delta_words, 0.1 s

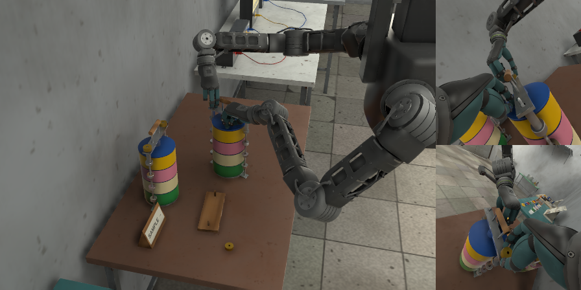R -27 848 1463, -1 100 0, 15 1 -99, 22, tips 15 27 125, 24 64 126, 6 65 126, -10 40 66. L 31 886 1371, -37 88 29, 71 48 -51, 0, tips 17 -49 121, 26 -56 126, 5 -46 122, -10 -42 60. Base. Camera 1125, -1 58 81, 100 1 0

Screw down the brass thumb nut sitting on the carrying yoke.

R right 2 down 2 cw 2 close 17t502517495i499493497m500492496r500500497 L down 16 near 3 tipnear 2 tipright 1t498507502i497506498m500496502r500500500 B500500500
